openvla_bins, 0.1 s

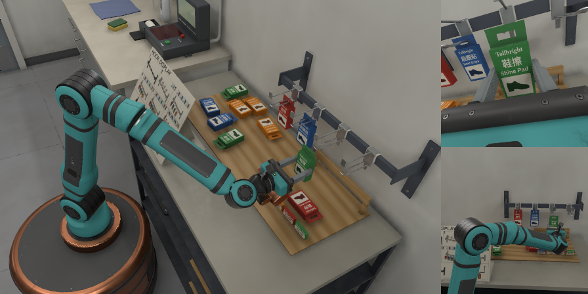R 256 58 1162, 88 -37 31, 48 61 -63, 56. Base. Camera 1031, 3 -73 -69

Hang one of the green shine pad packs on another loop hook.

131 125 127 127 127 129 112 128 128 128
